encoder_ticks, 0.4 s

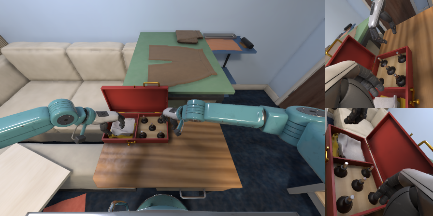R joints 72 32 -92 104 39 -52 45, 478 -36 830, 0 0 -100, 76 65 1, 40, tips 15 19 124, 21 74 125, 4 74 125. L joints 57 66 -71 119 66 -44 2, 432 217 862, 0 0 -100, -64 77 0, 40, tips 15 -19 124, 22 -74 125, 4 -74 126. Torso joints 299. Base. Head 0 50. Camera 149 0 1350, 64 0 -77, 0 -100 0
2866,2407,1006,3236,2491,1455,2563,40,15,19,124,21,74,125,4,74,125,2700,2798,1238,3397,2802,1542,2071,40,15,-19,124,22,-74,125,4,-74,126,299,0,0,2048,2047,2616

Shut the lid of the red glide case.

2830,2625,1012,3450,2406,1407,2679,40,15,19,124,21,74,125,4,74,125,2699,2797,1237,3395,2801,1542,2071,40,15,-19,124,22,-75,125,4,-74,126,300,0,0,2048,2048,2616
